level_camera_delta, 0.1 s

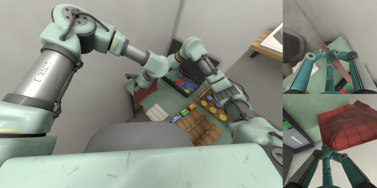R 137 465 497, -43 87 26, -89 -45 6, 17, tips 0 14 138, -21 6 135, -1 -14 141. L -31 465 366, -42 87 26, -51 -47 72, 0, tips 0 10 144, 3 -4 142, -7 -4 143. Base. Head -3 56. Camera 1492, 0 83 55, 100 0 0

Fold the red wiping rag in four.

R491513513500500500525t500510492i495479486m529498476 L491512513500500500520t500479486i478514479m525514479 B500500500
